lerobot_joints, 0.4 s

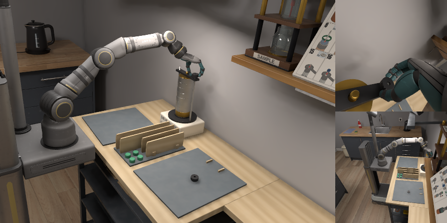R joints -11 45 -26 42 -13 57 57, 694 -73 1173, 27 -3 -96, 60 -77 20, 30, tips 12 16 105, 21 58 106, 5 60 106. Torso joints 579. Base. Camera -255 -1155 1663, 54 72 -44, 82 -56 8
{"j1.pos": -11.5, "j2.pos": 44.9, "j3.pos": -26.2, "j4.pos": 41.5, "j5.pos": -12.8, "j6.pos": 56.6, "j7.pos": 56.9, "grip.pos": 37, "thumb_x.pos": 11.8, "thumb_y.pos": 16.1, "thumb_z.pos": 104.7, "index_x.pos": 20.5, "index_y.pos": 58.2, "index_z.pos": 106.0, "middle_x.pos": 5.4, "middle_y.pos": 59.5, "middle_z.pos": 105.6, "t1.pos": 579.2, "forward.pos": 0.0, "left.pos": 0.0, "turn_left.pos": 0.0}

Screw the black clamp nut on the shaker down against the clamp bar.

{"j1.pos": 14.0, "j2.pos": 35.4, "j3.pos": 7.7, "j4.pos": 55.5, "j5.pos": 5.5, "j6.pos": 37.8, "j7.pos": -16.4, "grip.pos": 48, "thumb_x.pos": 12.7, "thumb_y.pos": 13.2, "thumb_z.pos": 104.8, "index_x.pos": 20.6, "index_y.pos": 65.1, "index_z.pos": 106.0, "middle_x.pos": 5.4, "middle_y.pos": 64.5, "middle_z.pos": 105.6, "t1.pos": 579.1, "forward.pos": 0.1, "left.pos": -0.1, "turn_left.pos": 0.0}
